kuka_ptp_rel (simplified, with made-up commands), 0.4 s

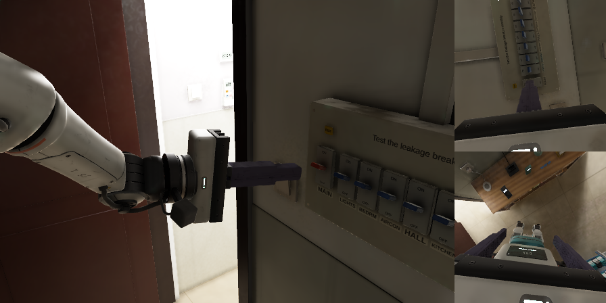R joints 163 -4 -119 53 -14 115 -126, 305 8 1396, 0 0 -100, 0 -100 0, 128. L joints 153 -9 118 133 -36 -63 138, 454 557 1266, 89 45 -13, -11 -8 -99, 0. Torso joints 393. Camera 420 29 1506, -12 92 -36, 99 12 -3

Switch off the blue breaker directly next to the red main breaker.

R: PTP_REL {A1 -0.03, A2 0.06, A3 -0.02, A4 -0.01, A5 -0.03, A6 0.02, A7 -0.05}
L: PTP_REL {A1 -0.99, A2 -2.18, A3 3.41, A4 -5.55, A5 1.58, A6 4.38, A7 2.48}
